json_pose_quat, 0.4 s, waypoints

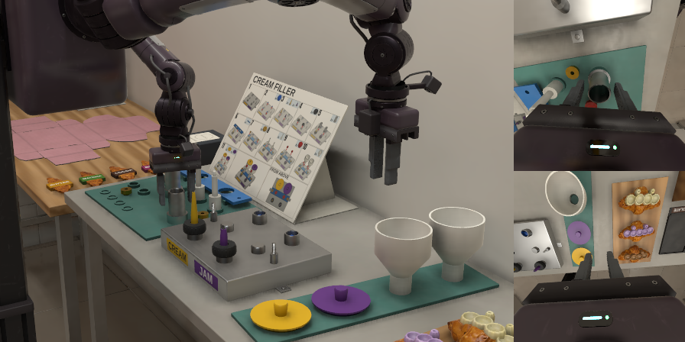R 475 -360 1145, 0 0 -100, 1 -100 0, 28. L 375 264 915, -1 0 -100, -98 20 1, 56. Base. Camera -366 -1400 1613, 47 82 -33, 87 -50 -1
{"right": {"position": [0.475, -0.360, 1.145], "rotation": [0.001, -1.000, -0.005, -0.002], "gripper": 0.028}, "left": {"position": [0.375, 0.264, 0.915], "rotation": [0.001, 0.631, -0.775, -0.002], "gripper": 0.056}, "base": [0.000, 0.000, 0.000]}

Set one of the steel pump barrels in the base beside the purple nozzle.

{"left": {"position": [0.375, 0.264, 0.916], "gripper": 0.028}}
